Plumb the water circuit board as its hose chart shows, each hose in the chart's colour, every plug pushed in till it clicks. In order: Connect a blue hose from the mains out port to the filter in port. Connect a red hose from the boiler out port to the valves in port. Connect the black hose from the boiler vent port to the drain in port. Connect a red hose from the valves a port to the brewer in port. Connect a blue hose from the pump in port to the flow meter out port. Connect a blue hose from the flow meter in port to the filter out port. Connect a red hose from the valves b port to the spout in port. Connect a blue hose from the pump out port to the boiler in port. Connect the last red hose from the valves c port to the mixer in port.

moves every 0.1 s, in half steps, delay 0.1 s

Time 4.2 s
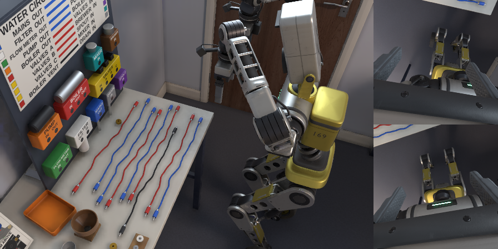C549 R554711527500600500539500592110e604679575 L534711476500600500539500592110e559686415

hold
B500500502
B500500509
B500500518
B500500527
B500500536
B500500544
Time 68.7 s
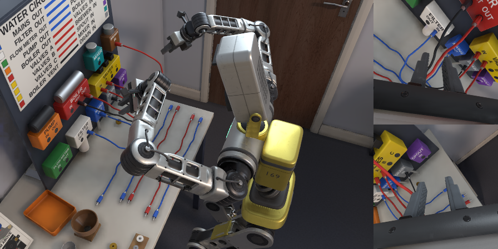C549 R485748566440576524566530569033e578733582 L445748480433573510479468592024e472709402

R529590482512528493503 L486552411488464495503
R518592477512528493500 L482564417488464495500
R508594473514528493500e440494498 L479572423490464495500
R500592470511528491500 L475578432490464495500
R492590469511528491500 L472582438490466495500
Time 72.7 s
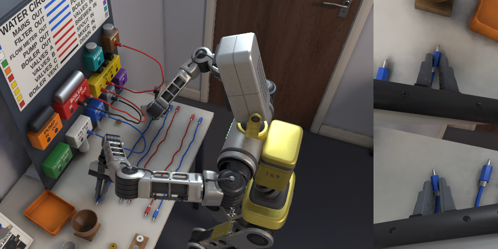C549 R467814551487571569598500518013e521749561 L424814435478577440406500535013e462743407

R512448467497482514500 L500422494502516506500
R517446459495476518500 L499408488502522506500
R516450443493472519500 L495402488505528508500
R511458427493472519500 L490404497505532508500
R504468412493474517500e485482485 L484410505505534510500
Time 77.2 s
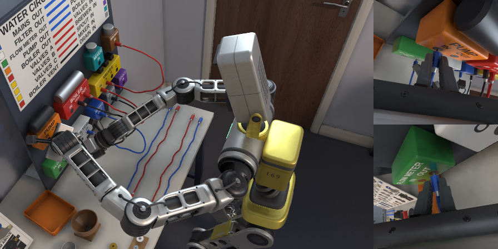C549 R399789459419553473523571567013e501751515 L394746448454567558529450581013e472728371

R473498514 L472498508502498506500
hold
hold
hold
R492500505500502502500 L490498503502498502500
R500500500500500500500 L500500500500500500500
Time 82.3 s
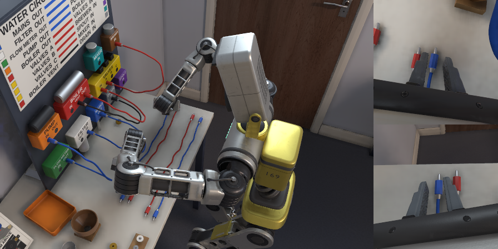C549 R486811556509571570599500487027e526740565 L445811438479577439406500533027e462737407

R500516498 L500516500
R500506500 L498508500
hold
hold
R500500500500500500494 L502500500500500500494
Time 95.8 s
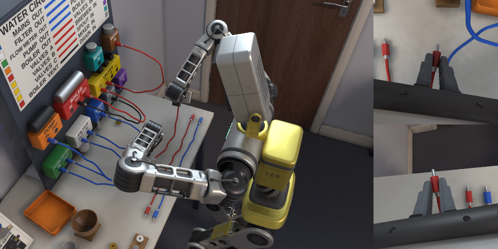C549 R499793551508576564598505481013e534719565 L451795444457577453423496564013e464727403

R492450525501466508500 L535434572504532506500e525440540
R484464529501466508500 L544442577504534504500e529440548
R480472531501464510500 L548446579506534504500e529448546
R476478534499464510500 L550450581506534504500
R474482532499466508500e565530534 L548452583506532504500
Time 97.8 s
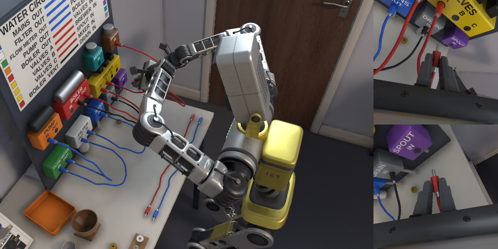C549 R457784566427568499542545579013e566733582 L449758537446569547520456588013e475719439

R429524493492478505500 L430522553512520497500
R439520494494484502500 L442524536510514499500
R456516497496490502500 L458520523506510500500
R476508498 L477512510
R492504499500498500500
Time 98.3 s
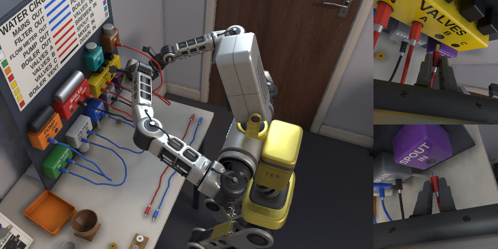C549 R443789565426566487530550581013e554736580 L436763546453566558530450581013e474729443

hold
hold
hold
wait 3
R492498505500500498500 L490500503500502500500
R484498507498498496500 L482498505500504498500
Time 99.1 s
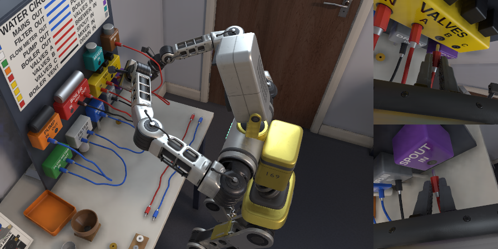C549 R443789566427567486530550581013e553736580 L435763546453566558530450581013e474729443

R480500507 L480500507
R482500507500500500500 L482500507
R480498507 L482500507502500502500
R477498510502502502500 L474500508502498504500
R473498512 L470498508
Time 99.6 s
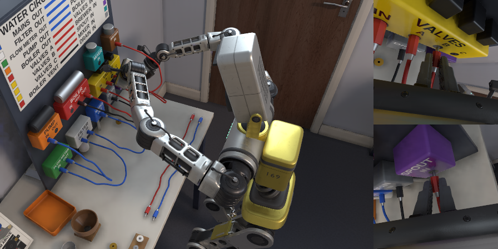C549 R438789567428568485531549581013e548737578 L431763547454567559531450581013e476732446

R473498512500502506500 L470498508502498504500
R473498512
L476498506
hold
hold
R492498503500502502500 L490498501502500502500
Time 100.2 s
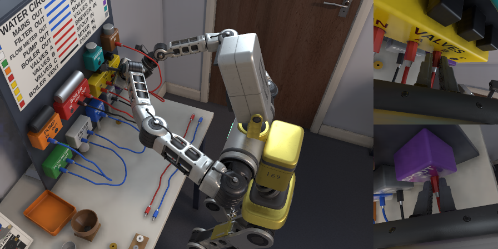C549 R437789568428568485530550581013e547738578 L430763548454567558531450581013e477733448

R502500500500500500500 L500500498500500500500
R502500498 L502500498
R502500498500500500510 L500500498500500500510
R502500498500500500508 L500500498500500500508
hold
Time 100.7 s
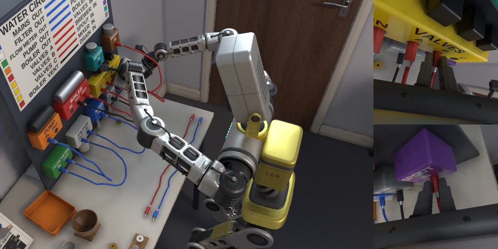C549 R437789568428568485530550581013e547738578 L430763548455567559531450581013e476732447

hold
hold
hold
hold
R500500502
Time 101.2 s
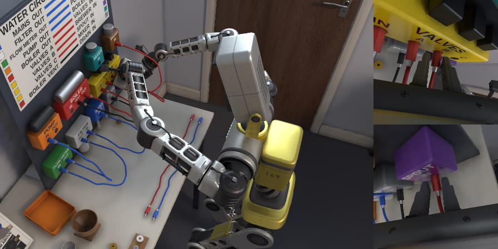C549 R437789567428568485530550581021e548738578 L430763548454567559531450581021e476732447

R502498502 L502496498
R520482505 L513482485500498500500
R543464507502502500500e547476513 L528464470500496500500
R567450507504508500500e567466515 L543448451498492500500
R579448506504514498500e579468514 L552444438494486500500
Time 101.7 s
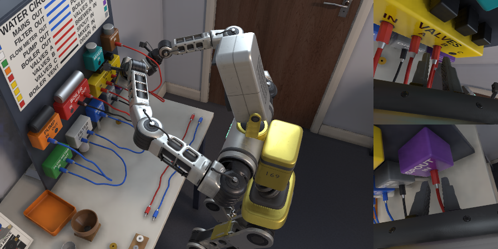C549 R443784569428568486531549581021e552736579 L434757543453567558530450582021e474728442

R582468502506522496500 L559466422492476501500
R578494496508528493503 L562496411492468501503
R572514493510534493500 L559518404492462499500
R566524493510536493500 L557526404492460497500
R562530494510536493500 L555532404490460497500
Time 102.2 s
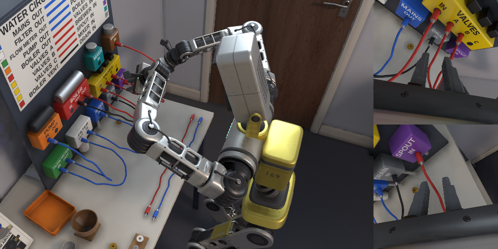C549 R464780568430571509552542574024e571731582 L449754521440570540507455589024e473714429

R560532492510536493500 L555538404490462497500
R557534490508538493500 L554540406492462497500
R555534488507538491500e486516503 L551540404492460495500
R555532486507538489500 L549542402490460495500
R555532482507538489500 L545544401489460493500
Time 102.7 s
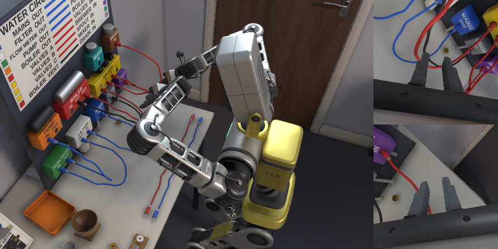C549 R481789565445574538579531553024e571735583 L465764493433574509471463588024e474709423

R555528478507536489500 L541546401489462493500
R554528474505536490503 L537546399489462491503e501494486
R552526472505538488500 L531548398489462489500e498494478
R550524466505538488500 L525548396489462489500e500490472
R547520463503538488500 L516550393489464487500e499490464
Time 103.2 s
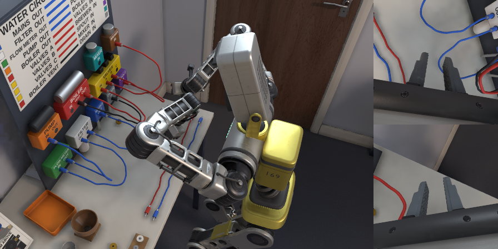C549 R494796559466575556594522528027e560733581 L473775469439578484444472578027e474708419

R547518459503538488500 L512548393489466485500e491502453
R547514455501536486500 L506548393491468485500e482520441
R545514453501536486500e429492463 L503552396493468484500e479532431
R547514453499536486500e433480457 L503556398493468482500e483536427
R549516452499536488500e439476454 L503558402493468482500
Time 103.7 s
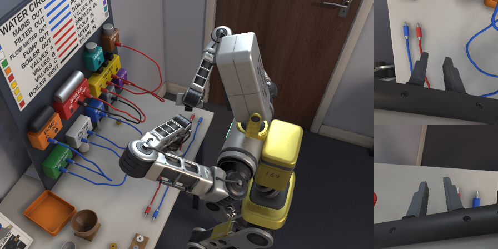C549 R508800546498576564599509492027e537731571 L475790438461583460418489556027e470713401

R551518456499536488500e451492465 L506560411495470484500
R549520462497534488500e464500470 L509560425497472488500
R544520471497526492500e474496478 L510554447497478490500
R535516480498518494500e485498487 L508544465497484492500
R519510489 L505524484
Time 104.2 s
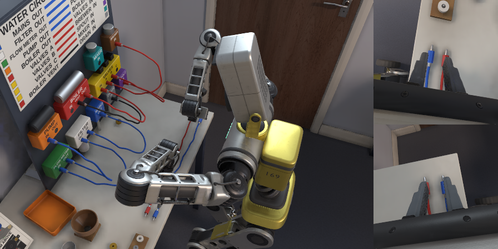C549 R519805537520576561595501468027e528729565 L477804421480585451407499537027e468721389

L502508496
R502500500500500500500
hold
hold
R500514500500502500500 L500514502500498500500
R500528500 L500528502
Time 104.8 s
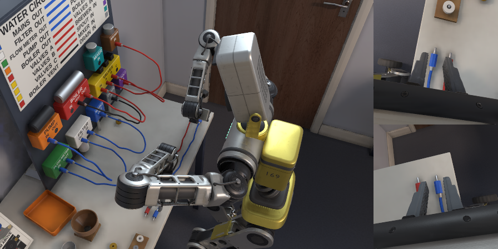C549 R521806536522576560594500465027e527730564 L477806420481585450406500535027e467724388

R500538500 L500538500
R500536500 L500536500
R500526500 L500528500
R500516500 L500516500
R500508500
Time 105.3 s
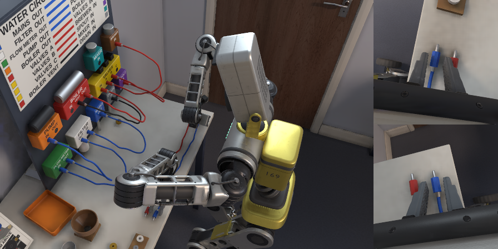C549 R521814536523576560593500464027e525735563 L477814420482585450406500535027e465729391

L500502500
hold
R500500500500500500494 L500500500500500500494
hold
hold
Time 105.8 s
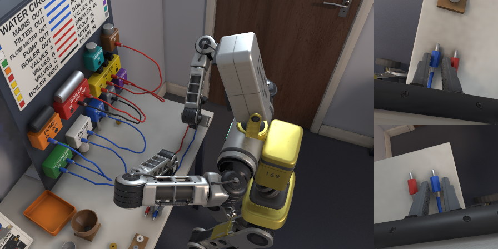C549 R521815536523576560593500464021e524736563 L477815420482585450406500535021e465729391

hold
R500500500500500500479 L500500500500500500479
hold
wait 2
R498488498 L498486504
R492468495500496500500 L495462512500502502500
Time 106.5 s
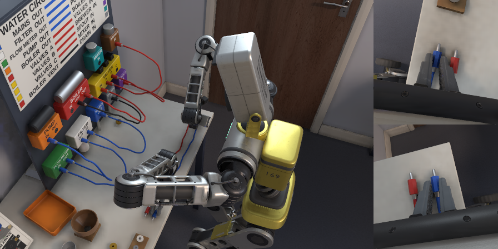C549 R521815536523576560593500464013e525735563 L477815420482585450406500535013e465729391

R484448495500492502500 L489434519502506502500
R478436500500486504500 L479412522502510502500
R472430500502482506500e516446497 L469402522500512504500
R466426496503478508500e513432481 L464400527500516506500
R455426485503474508500e510422475 L458402531502522506500
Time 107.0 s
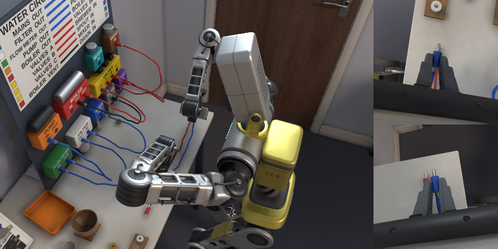C549 R516801536515577562596503473013e527726563 L473797425477585453409498541013e469719388

R448424472501470508500e508430469 L452406533505528508500
R441424458501466510500e505428456 L449414538505530510500
R436426450501464512500e505434454 L447420540505532510500
R436428444501462510500e503450460 L447428542507534508500
R436432442499462510500e502466468 L447434542509536507500
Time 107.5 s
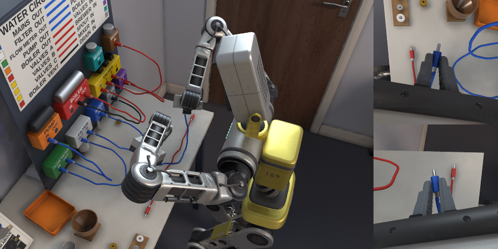C549 R502781528490576564599512502013e529707553 L461773434460584464422490562013e475708385

R432434441497464510500e502472472 L449438540509536509500
R430436439497464510500 L447444538509536509500
R428438439497464512500 L444450536511536507500
R424442439495464512500 L442458534510536505500
R420444440495464510500 L442464532510536505500e505508480
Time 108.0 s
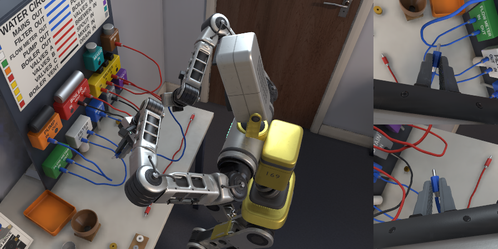C549 R482762510460575553590522537013e529700545 L445755445445583489450478584013e478708379

R418446440495462510500 L440470530511536507500
R416448440493462513500 L438474526512536505500
R412452440491464513500 L437480522512534503500
R410456442491466511500 L437486520512534503500
R408460444491466509500 L435492521512536503500
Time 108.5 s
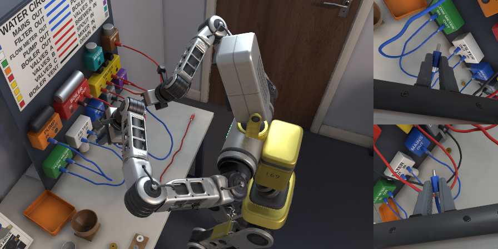C549 R459748494439572531571533563013e525701540 L429748453443581515480468593013e477713374

R404464447491466509500 L435494519514536503500
R402470451489466509500 L437496514514536501500
R399480457489466509500 L441496512512536501500
R395494467489468509500 L443496510512536499500
R398510477488472507500 L450498506512534499500
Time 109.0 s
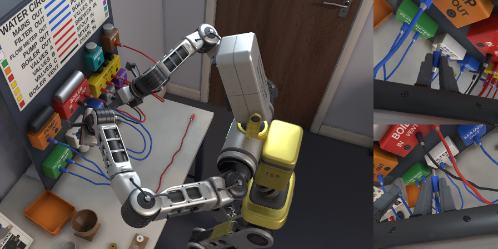C549 R433740481428569504546543577013e516709535 L412747457452577542511457590013e473722373

R405524489490476505500 L458500501510530499500
R422532502492482505500 L472500498508524499500
R442532508496488502500 L482498497506518498500
R467524508498492502500 L492500497504510500500
R486512503
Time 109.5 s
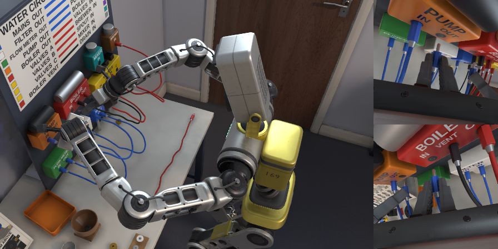C549 R413745480427567488531549581013e509719531 L403747457464574557529450582013e471726375

L500500498500500500500
hold
hold
hold
hold
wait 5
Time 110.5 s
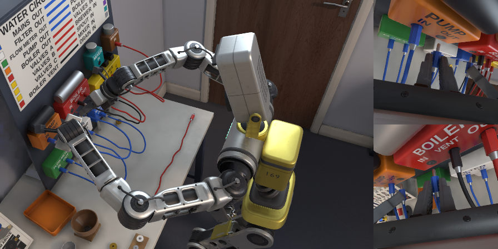C549 R412747480426566487530550582013e509721531 L403747457465573558530450581013e471727375

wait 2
R492500505498498498500 L492498505498500498500
R482498507498496498500 L484498507498500496500
R480500507 L481498509
R482500505 L480500505
R480498507 L480498505500498502500e495494516
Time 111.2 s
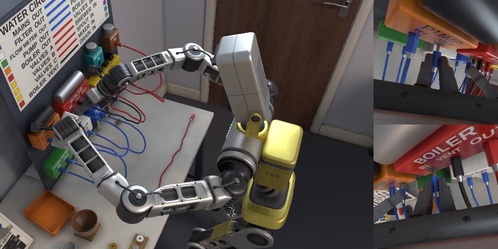C549 R409747481427567484529550582013e508722530 L400746458466575557529450582013e469726379

R475500510502502502500 L474498508502498504500e495496516
R471500512 L471498510e495496518
R473500512500502504500 L470498508502498506500
R473500512500502506500 L472498508
hold
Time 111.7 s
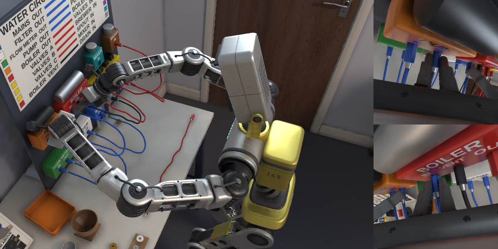C549 R405746482428567485529549582013e506723526 L397747459467575557529451582013e468725383

hold
hold
R492500505500502502500 L490498503502498502500
R500500500500500500500 L500500500500500500500
R502502500 L502500500
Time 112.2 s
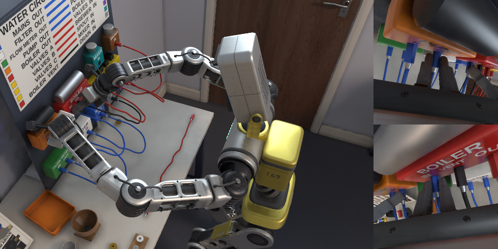C549 R405746482428568485529549582013e506723527 L397746459467575557529451582013e468725383

R502502500500500500510 L502500500500500500510
R502502500500500500508 L500500500500500500508
L500500500
hold
R502496502 L502496496
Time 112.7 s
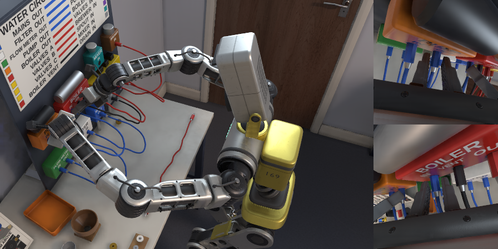C549 R406747482428567485529549582021e506723527 L397747459467575557529451582021e468725383

R518480503500502498500 L513480485
R538460505500504498500 L528462470500498500500
R561444510502508500500 L541446453498492500500
R573444517504514498500 L548444440496488502500
R585472534508522493500 L549474426494478502500
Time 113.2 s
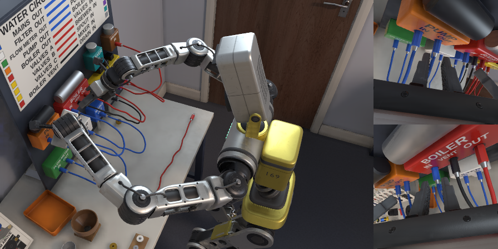C549 R415738484427568489533548581021e510717532 L404738451464575555526452583021e472723376

R594508548509530491503 L546514417492470501503
R592534558509534491500 L540542415490466501500
R590546560507534489500 L536554419490464501500
R587554562507534489500 L535562421490464501500
R585558562507534489500 L533566424490464499500
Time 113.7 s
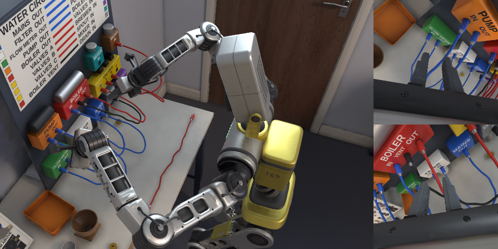C549 R439742497433573513557540572024e521709544 L415744430449578537502458591024e483725357

R584558560507534487500 L535566429488464497500
R584560560507536487500 L538566437488464497500
R584562560505536488500e522496523 L543566449488464497500
R584562558505536486500 L545568459490464497500
R582562556503536486500 L550566470490464497500
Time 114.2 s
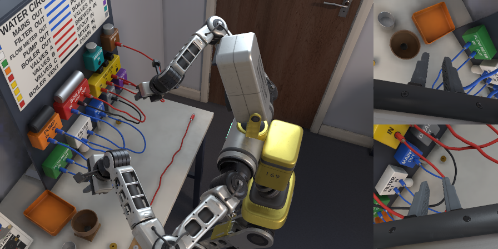C549 R461758513447577536580530552024e528708553 L425762413443581510471468590024e491733347

R580562552503536486503 L553566478488462495503e494502504
R580562551503538486500 L555564490487462493500e481490517
R578562549501538486500 L560562502487464493500e470484528
R575562547501536486500 L565564515489464491500
R575562545499536486500 L568562525489462491500
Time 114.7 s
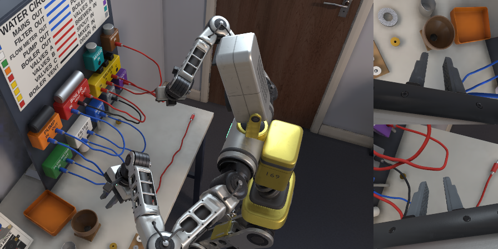C549 R485776527474581552596517520027e532712560 L442781411449584480438480576027e486732351

R573562541499536488500 L568562529489462491500
R571562539499538488500 L569562533491464491500
R569564537497538486500e508530522 L569560533491464489500
R565566534495536488500e510532521 L569558533491464489500
R558568526495534490500 L562552532493464488500
